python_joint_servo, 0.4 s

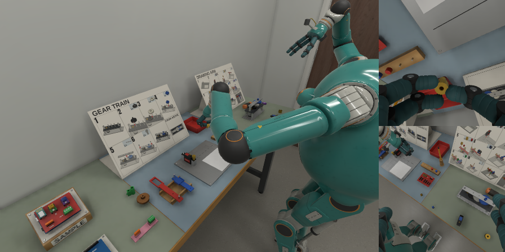R joints 65 91 13 136 -57 90 -48, 287 -199 406, 45 44 -78, 61 -79 -9, 126, tips 0 -75 146, 12 74 147, -12 74 147. L joints 54 67 -35 116 -111 78 113, 502 231 109, 38 -20 -90, 51 86 2, 4, tips 0 13 129, 12 -12 131, -12 -5 129. Torso joints 467. Base. Camera 30 897 589, 57 -64 -51, -76 -65 -2
right.servo_j([1.139, 1.590, 0.225, 2.381, -0.986, 1.570, -0.837])
right.gripper.move(0.126)
right.move_thumb(0.000, -0.075, 0.146)
right.move_index(0.012, 0.074, 0.147)
right.move_middle(-0.012, 0.074, 0.147)
left.servo_j([0.944, 1.176, -0.611, 2.026, -1.940, 1.360, 1.969])
left.gripper.move(0.004)
left.move_thumb(0.000, 0.013, 0.129)
left.move_index(0.012, -0.012, 0.131)
left.move_middle(-0.012, -0.005, 0.129)
torso.move(0.467)
base.move(0.000, 0.000, 0.000)

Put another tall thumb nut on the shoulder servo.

right.servo_j([1.143, 1.593, 0.224, 2.380, -0.984, 1.570, -0.837])
left.servo_j([0.795, 1.288, -0.468, 2.006, -1.914, 1.310, 2.373])
left.gripper.move(0.000)
left.move_thumb(0.000, 0.009, 0.128)
left.move_index(0.012, -0.006, 0.128)
